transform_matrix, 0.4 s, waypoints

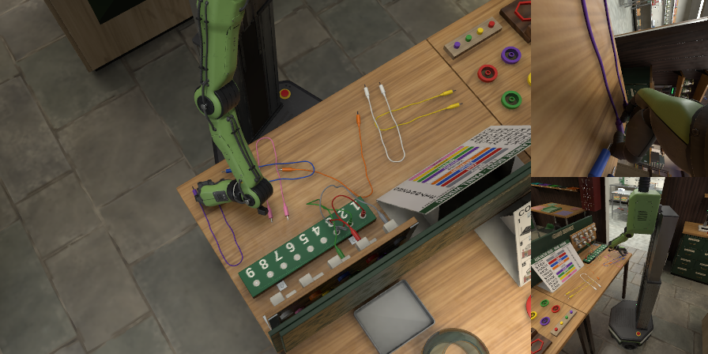R 115 -436 822, -65 35 -68, -47 -88 -1, 9, tips 17 30 106, 18 64 108, 6 44 74, -10 40 66. Base. Camera 699 -790 2512, -26 26 -93, 80 59 -6
matrix: 0.600 -0.472 -0.646 0.115 -0.313 -0.881 0.353 -0.436 -0.736 -0.010 -0.677 0.822; gripper: 0.009; thumb: 0.017 0.030 0.106; index: 0.018 0.064 0.108; middle: 0.006 0.044 0.074; ring: -0.010 0.040 0.066
base: 0.000 0.000 0.000

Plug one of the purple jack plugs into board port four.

matrix: 0.606 -0.472 -0.641 0.116 -0.310 -0.881 0.357 -0.436 -0.733 -0.018 -0.680 0.819; thumb: 0.018 0.029 0.106; index: 0.018 0.064 0.107
